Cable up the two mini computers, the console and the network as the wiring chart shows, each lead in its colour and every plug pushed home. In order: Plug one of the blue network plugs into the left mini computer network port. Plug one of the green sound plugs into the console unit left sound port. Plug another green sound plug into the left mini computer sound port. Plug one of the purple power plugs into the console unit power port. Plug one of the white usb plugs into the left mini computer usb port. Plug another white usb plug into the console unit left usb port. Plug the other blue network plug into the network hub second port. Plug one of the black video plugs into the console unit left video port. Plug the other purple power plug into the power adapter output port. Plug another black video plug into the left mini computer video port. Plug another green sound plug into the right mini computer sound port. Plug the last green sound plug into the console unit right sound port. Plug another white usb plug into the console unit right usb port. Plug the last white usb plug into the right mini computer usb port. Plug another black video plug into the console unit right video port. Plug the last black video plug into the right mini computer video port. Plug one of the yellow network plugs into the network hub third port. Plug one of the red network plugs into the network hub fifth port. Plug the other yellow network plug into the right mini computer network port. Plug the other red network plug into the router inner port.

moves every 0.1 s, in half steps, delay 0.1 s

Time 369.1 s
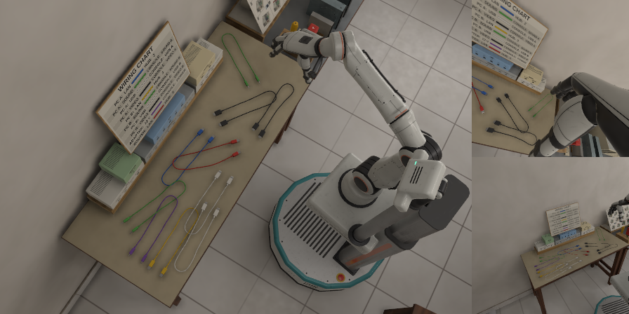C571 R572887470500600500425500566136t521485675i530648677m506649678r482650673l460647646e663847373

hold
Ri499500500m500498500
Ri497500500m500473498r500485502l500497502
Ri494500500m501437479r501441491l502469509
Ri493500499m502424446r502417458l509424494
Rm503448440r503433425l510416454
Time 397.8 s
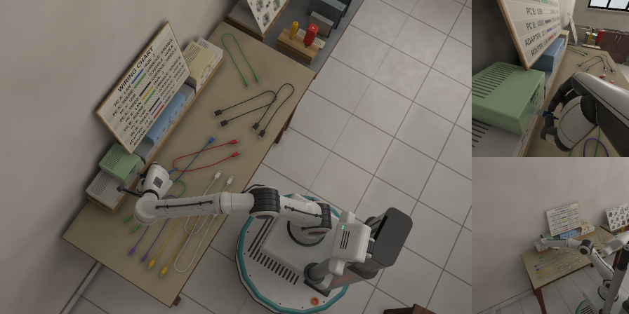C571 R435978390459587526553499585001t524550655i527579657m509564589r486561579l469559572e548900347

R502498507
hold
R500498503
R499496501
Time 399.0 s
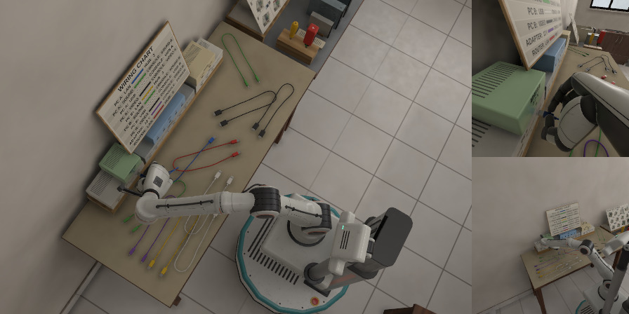C571 R435978390459588525551499586000t524550655i527578657m509564589r486561579l469559572e548900347

R499492504500498500500
R500492506
R500494503
R499494499
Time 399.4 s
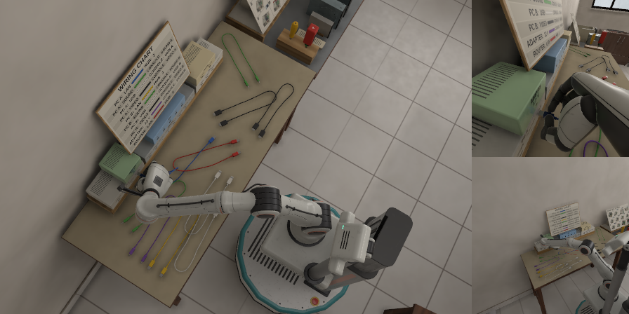C571 R434978390459588524550499587001t525549655i527578656m509564589r486561579l469559572e549899347

R497496497
R500500503
hold
R502500504t501513494i501489494m500500499
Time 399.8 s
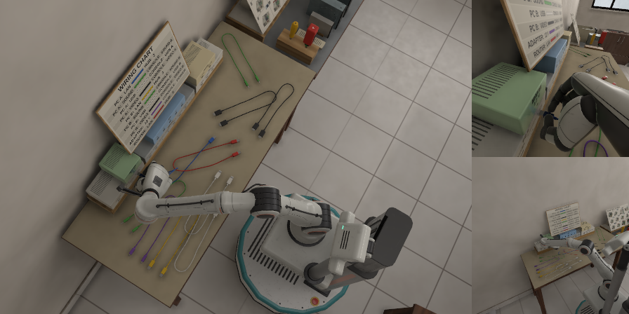C571 R434977390459588524550499587001t526549655i527578656m509564589r486561579l469559572e549900347

Rt501509496i501493497
Rt501507497i501495498
Ri501495497
Ri501494497
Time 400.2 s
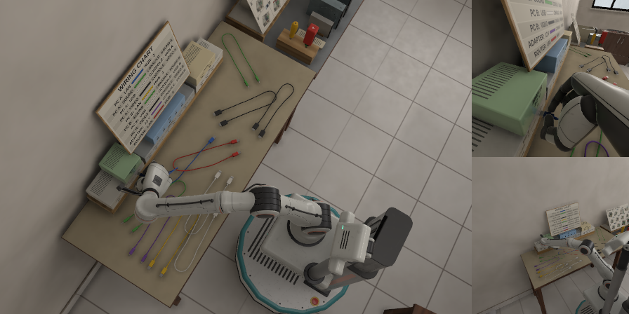C571 R434978390459588524550499587001t525550655i526579657m509564588r486561579l469559572e549900347

hold
R497498503501500501500t502510495i502491495m500499501r500500501l501500501
R492498506t502514493i502488493
R489498509500502503500t502515492i503486492
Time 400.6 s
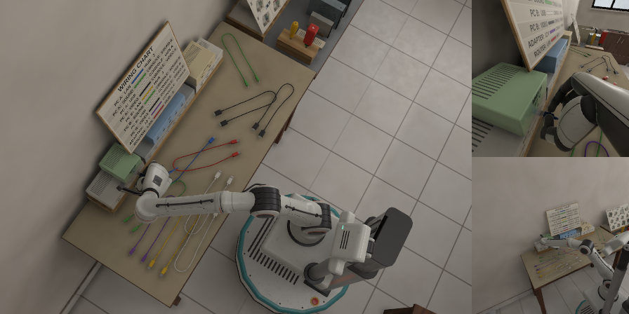C571 R434978390458588525550499587001t525550655i526579657m509564589r486561579l469559572e549900347

R489500509500506503500t502519491i503483490r500500499
R490500507501508501500t503521489i504480488
R489500506501508501500t504523488i500477485m500501500
R489500506499508501500t507525486i501474482
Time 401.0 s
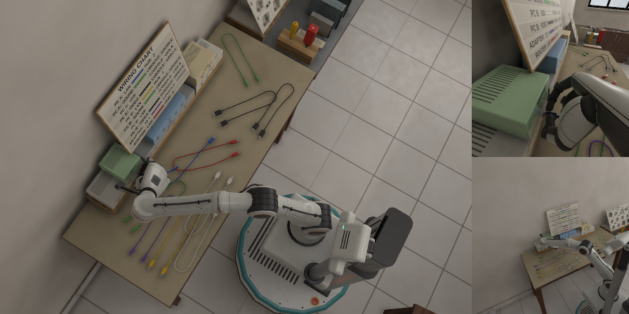C571 R432978392458587527554500584000t523552654i531579657m510563589r486561580l469559573e546902348

R490502505499508501500t508528484i506471479
R493500504500508500500
R490502505500506500500
R489502506500506500500
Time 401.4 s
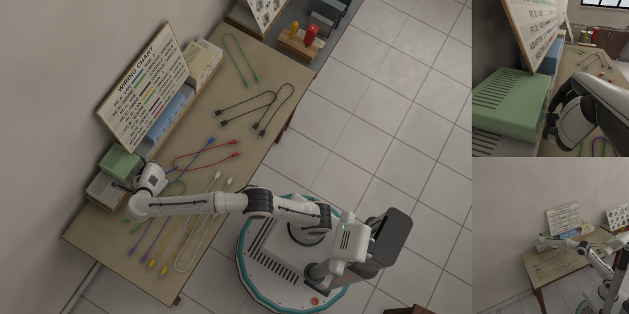C571 R431977392460587529559500581000t521551654i526580658m510564589r486561580l469559573e542906348

R488502507500506500500t508528484
R488502507
R489502509500504503500
R489502509
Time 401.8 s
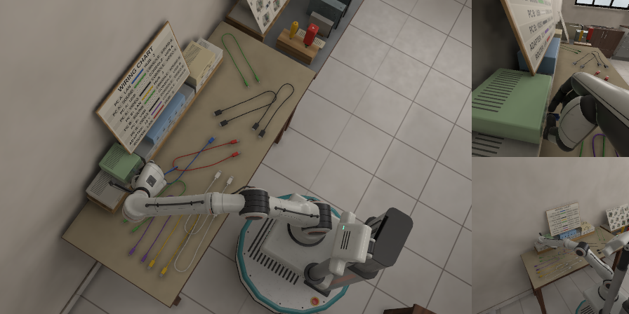C571 R430977393462587531563500578000t521552654i526580658m510564589r486561580l469559573e540909348

R486502509
hold
hold
R500500503500500500500t506521489i505477485
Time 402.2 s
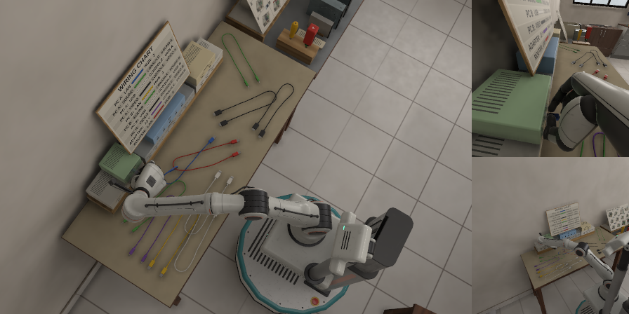C571 R430977393461587531564501577000t520552654i526580658m510564589r486561580l469559573e539909348

R499502504t502507497i502491496
Rt500499500i500501500
R499500504500498500500i500502500
R503500503t500498500i499503500
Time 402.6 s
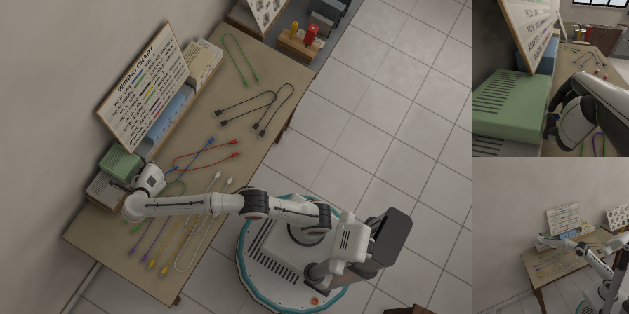C571 R430977393461587531564501577000t520551654i526580658m510564589r486561580l469559573e540909348

R508500500t500497500i499504501
R513506495498498496500t501494500i499508500m500499502r500499502l500499502
R512510493497496494500t502495500i499506499m500499508r500498506l500500504
R514512491497494494500t503498501m499499508r500498505l500499505
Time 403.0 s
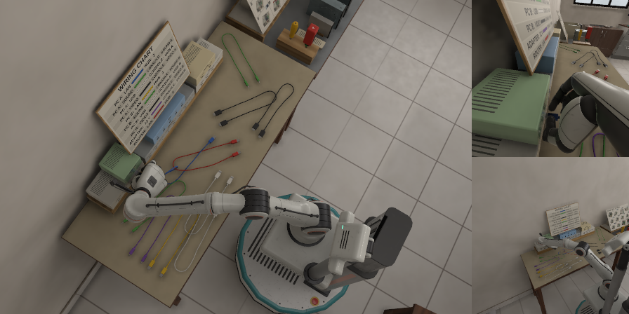C571 R431978392462587531563500578006t521548654i525585658m510564590r486560580l469559573e541908347

R512512493497494494500t502500500i500500499m499500509r500498509l500499505
R508506497t502500500m500499507l502496505
Rm500498506r500499506l502497504
R503498500m500500503l501498504
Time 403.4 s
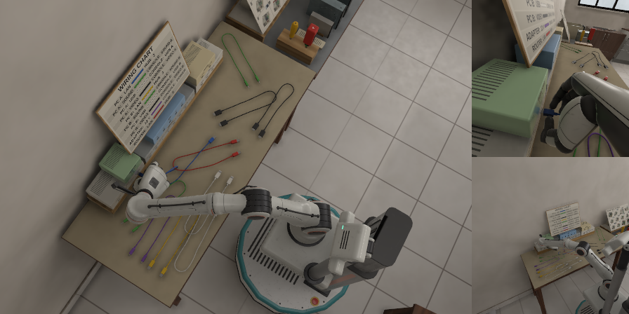C571 R433981391464589528560499580009t524545654i525589657m509562601r486557590l469557580e542906347

Rm500500502r500500502
Rm500501502l500501502
hold
Rt500505500i501495500
hold
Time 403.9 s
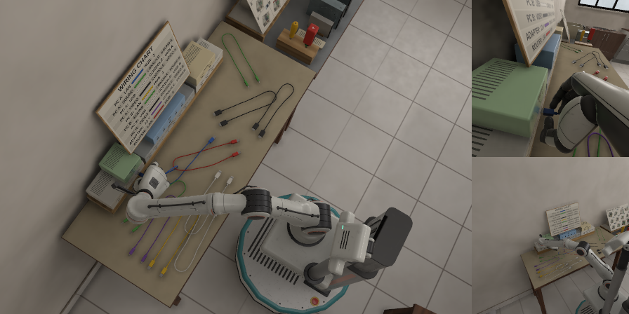C571 R433981390464589528560499580009t524545654i525588657m509562605r486557594l470556584e542906347

Ri500495500
Rt500502500i500495500
Rt500502500i500499499
Rt500498500i500499499
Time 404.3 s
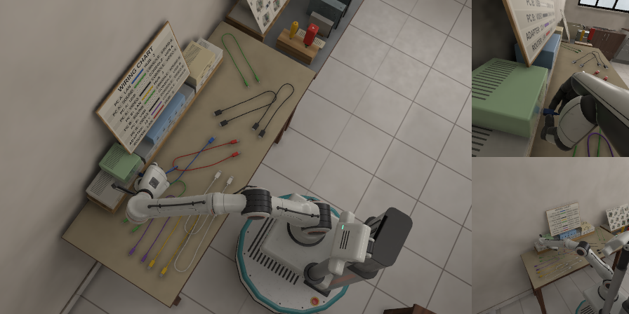C571 R433981391464589528560500580001t524550655i525583657m509562605r486557594l470556584e542906347

Rt501501499i501496498m500500499r500500499l500500499
Rt501506497i502491496m500499495r500500496l501500496
Rt501509496i502490495
Ri501491496m500500495r500500496l501501496
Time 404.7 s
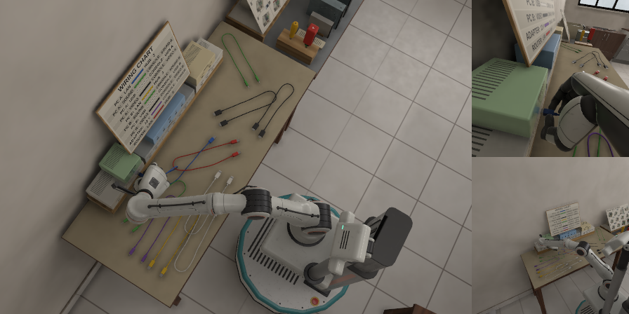C571 R433981391464589528560500580000t525550654i526581656m509562602r486557591l470556582e542906347

Rm500500495r500500496l501501496
Rr500500496
Rm500500496r500501496l500501497
Rm500500496r499501496l500501497
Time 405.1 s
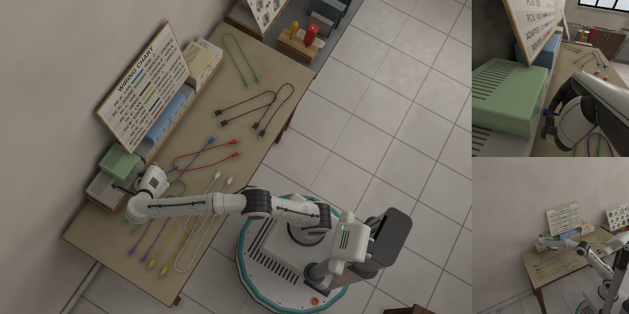C571 R433981391464589528560499580000t525551654i526580656m509561596r486557586l470557577e542906347

hold
Rm500501496r499501497l500501497
hold
Rm500501497r500502498l500501498
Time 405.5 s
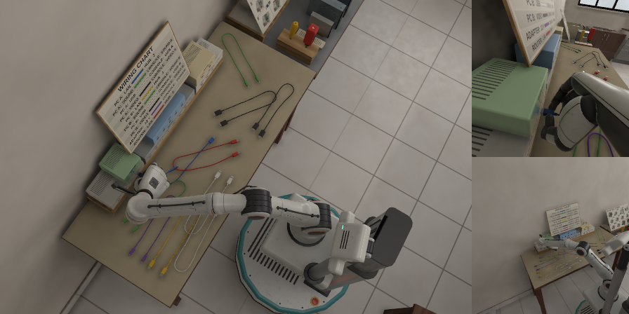C571 R433981391464589528560499580000t525551654i526580656m509562591r486558582l469558574e542906347

hold
Rm500501499r500502498
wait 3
R501496501t502515493i503485492m500500502r500500501l501500501
R496496504t503525487i505476485
R490498507500504500500t504528484i506473482m500500501
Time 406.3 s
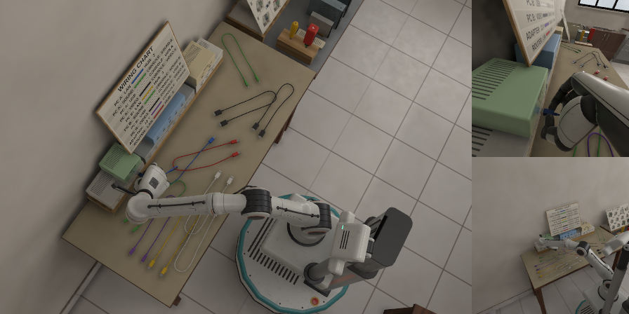C571 R433981391464589528560499580000t525551654i526580656m509564590r486560580l469559572e542906347

R485498510500510500500t505528484m500500499r499501499
R485496510500512500500
R488496510500512500500l500500499
R488496510500512500500t507527485i506472482
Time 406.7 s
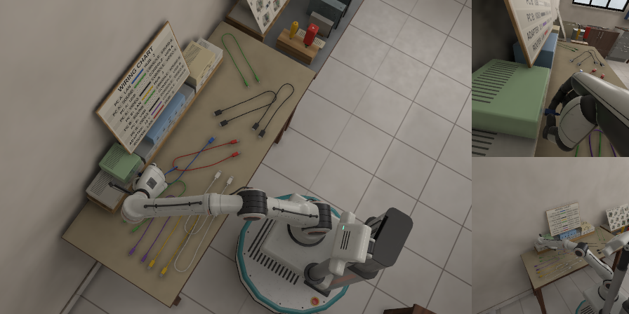C571 R432981391466589530565500576000t522552653i526580656m509564590r485561580l469559573e538911347

R489496512500510500500
R489498512501508499500
R489498512501506499500
R491498513501506499500
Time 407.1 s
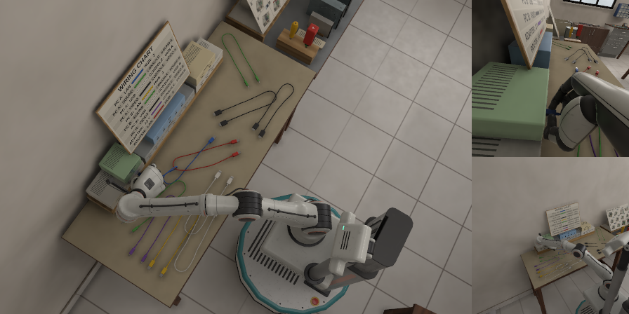C571 R431981391468589532571500570000t520553652i526581656m509563590r485561580l469559572e534916347

R491498513
R491498513501502499500
hold
hold
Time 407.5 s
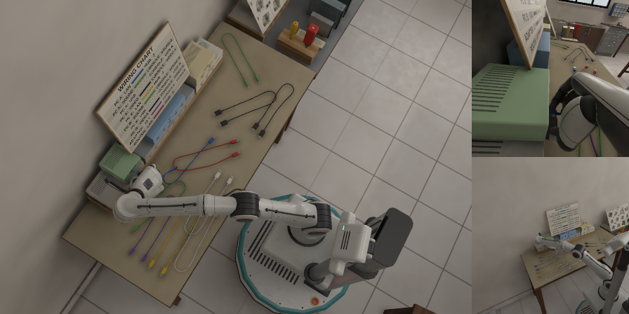C571 R431981391469589533574501568000t518553652i526581657m509563590r485561580l469559572e532918348

hold
R493498513498498496500
R493498513497494494500
R493498516500492497500
R495500514504492501500
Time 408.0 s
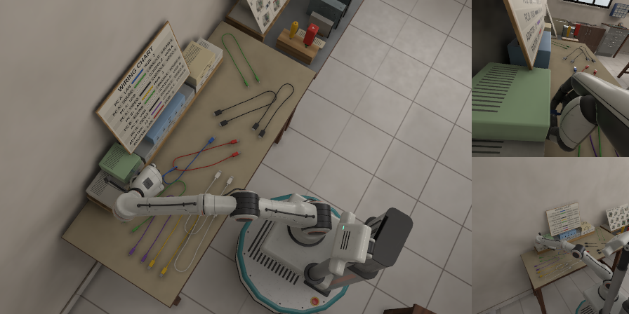C571 R431981391470590531572501569000t518553652i526581657m509563590r485561580l469559572e533918348

R495500511509498505500
R495502509510504507500
R492500509507508504500
R490500510503510500500
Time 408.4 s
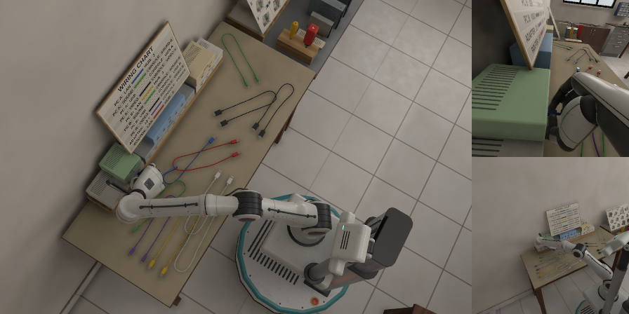C571 R430981392465587535571500570000t518553652i526581657m509563590r485561580l469559572e535915347

R490498510497508497500
R492498512494504495500
R491496513493500490500
R492496512493498490500
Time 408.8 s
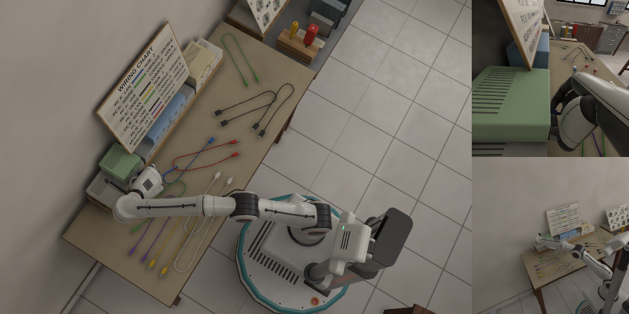C571 R430981392468588535575501566000t517553652i526581657m509563590r485561580l469559572e532919348

R492496512494498495500
R493496510499498499500
R493498510504498501500
R493498510507500504500
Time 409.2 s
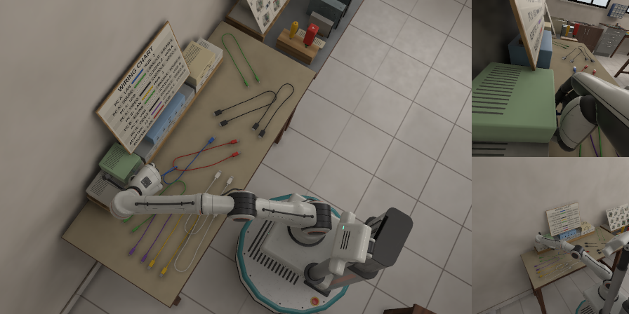C571 R430981392471591531574501567000t517554652i526581657m509563590r485561580l469559572e530921349

hold
hold
hold
R503498503t506513494i503484492
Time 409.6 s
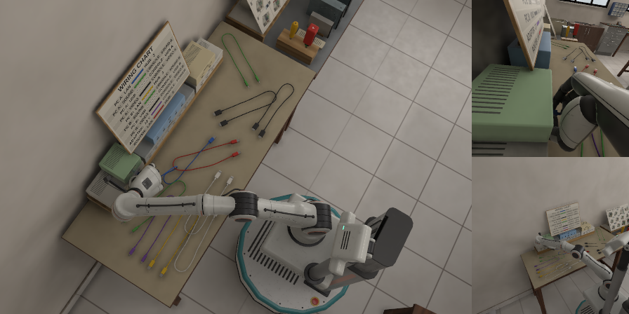C571 R430981392469589533574501567000t517554652i526581657m509563590r485561580l469559572e531920348

Rt501500500i500499500
R502498504t500499500i500501500
Rt500499500i500501500
R507500501t500498499i500501499
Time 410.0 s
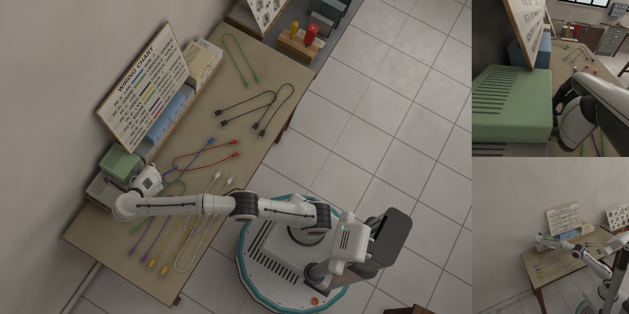C571 R430981392469589533574500567000t517552653i526582657m509563590r485561580l469559572e532919348

R513496495t500497499i499502499
R521476487500496500500t503494501i498506500m500499506r500499502l501498504
R525458477500490500500t506494502i499505500m500498510r500497509
R517458464500482500500t506497502m500498510r500499507l501497508
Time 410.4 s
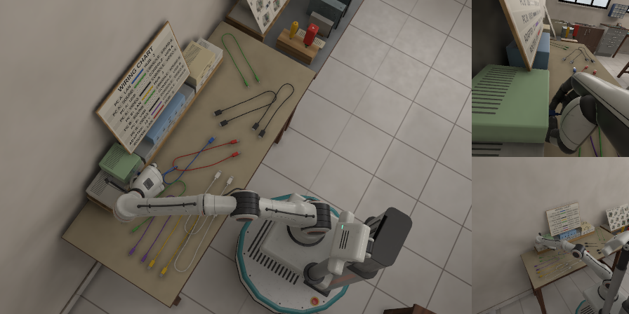C571 R432980391469589533573500568005t517548652i525585657m509563591r485560580l469559573e534915347

R503474456500472500500t504499501i500501500m499500508r500499503
R494484453500466500500t502498501i500502500m500500503r500500503l500500504
R492490456500466500500m500500503l501500503
R492494456497466500500m500500503r500500503
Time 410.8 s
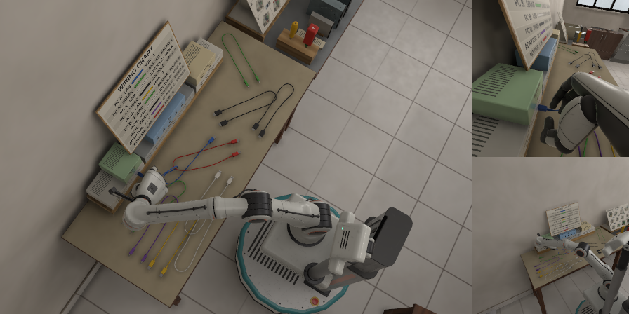C571 R433974382463589527558500581010t524544654i525589657m509561602r486558588l469556581e543905344

R490496455497464500500r500500503l501500502
R490494458499464501500r500500503l500500502
R492496456499466501500r500499502
R492498456499466501500r500499502
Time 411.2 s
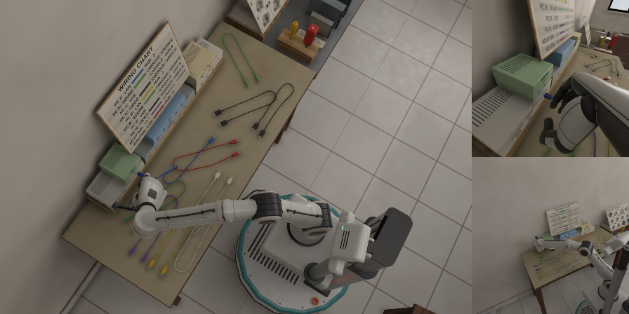C571 R429973371458589515535500594012t524543655i525591657m509561605r486558592l470556584e550899342

R489502456499464501500l501500500
R489510459499466501500
R490518458497466500500
R490528458497464500500
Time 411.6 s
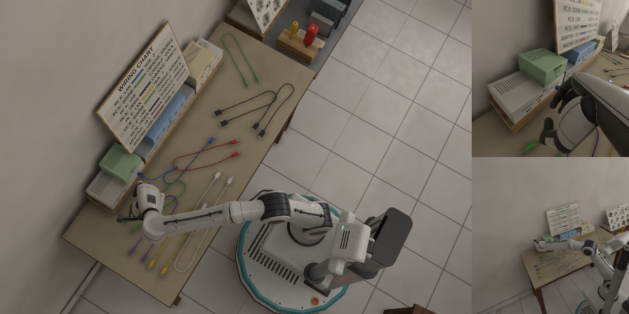C571 R426975361455589504510501600012t524543655i525591657m509561605r486557594l470556585e556894341

R489538459499466501500
R492544471497476503500
R497542480499484501500
R500524492499492501500
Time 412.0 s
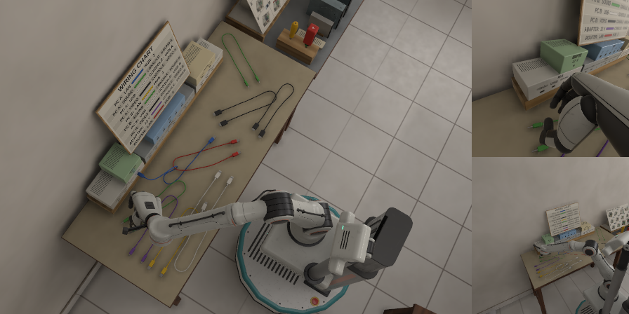C571 R424983352456589492486502599012t524543655i525591657m509561605r486557594l470556585e558893341

R501506499
hold
hold
hold
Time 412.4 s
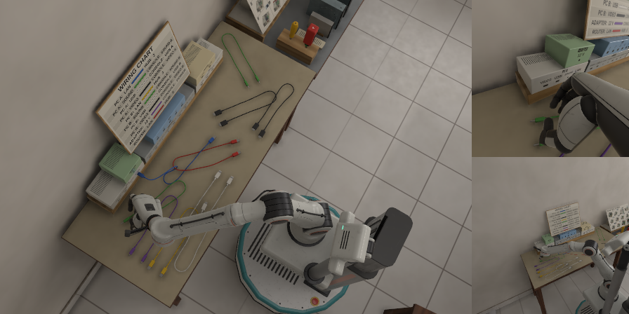C571 R423986350456589490483502598012t524543655i525591657m509561605r486557594l470556585e558893341

hold
hold
R500498503
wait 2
R504496501
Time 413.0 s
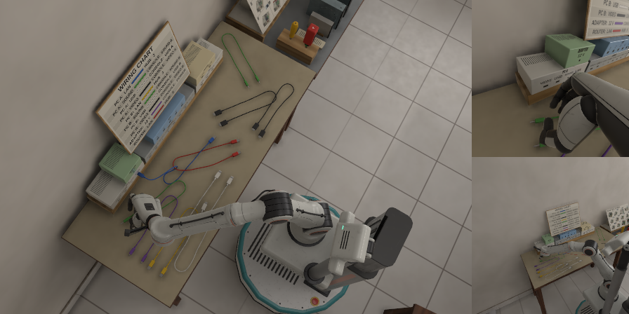C571 R423986351456589490483502598012t524543655i525591657m509561605r486557594l470556585e557894341

hold
R493506496500498500500
R476522488499498499500
R473536485499498499500
